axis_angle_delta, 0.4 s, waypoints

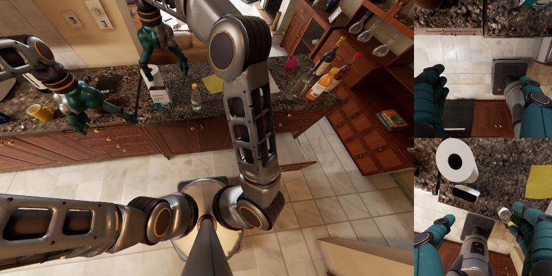R 727 133 1209, 4 1 -100, 32 -95 1, 157, tips 0 -94 232, 37 91 235, 0 91 235, -37 91 235. L 477 437 1136, 0 0 -100, 0 -100 0, 202, tips 0 120 232, 37 -117 234, 0 -117 234, -37 -117 234. Camera 39 -5 1715, 45 -6 -89, -12 -99 0

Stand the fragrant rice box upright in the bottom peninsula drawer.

right position: 1.6 9.5 -7.8; rotation: 0.03 -0.07 -1.00 17.3; gripper: 15.7; thumb: 0.0 0.0 0.1; index: 0.0 0.0 0.0; middle: 0.0 0.0 0.0; ring: 0.0 0.0 0.0
left position: 0.0 0.0 0.0; rotation: -0.56 0.79 -0.23 0.1
